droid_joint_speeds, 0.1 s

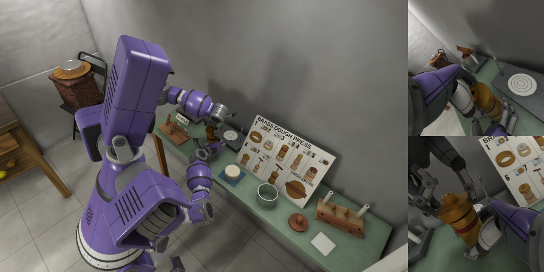R joints 46 -4 -64 74 -26 -45 129, 513 219 900, 34 77 -53, 91 -41 0, 79, tips 15 0 124, 24 94 126, 6 94 125, -10 40 66. L joints 100 36 -96 93 59 -107 137, 514 225 991, 1 -1 -100, -17 -99 1, 64, tips 14 -8 124, 24 -87 126, 7 -87 125, -10 -43 56. Torso joints 500. Base. Camera -5 -516 1854, 38 60 -71, 84 -54 -1

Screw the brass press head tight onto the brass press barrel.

[0.00, 0.00, 0.00, 0.00, 0.00, 0.00, 0.00, 0.25, 0.001, 0.020, 0.000, -0.001, -0.025, 0.001, 0.000, -0.019, 0.000, 0.000, 0.000, 0.000, 0.00, 0.00, 0.00, 0.00, 0.00, 0.00, 0.00, 0.48, 0.000, 0.000, 0.000, 0.000, 0.000, 0.000, 0.000, 0.000, 0.000, 0.000, 0.000, 0.000, 0.000, 0.000, 0.000, 0.00]
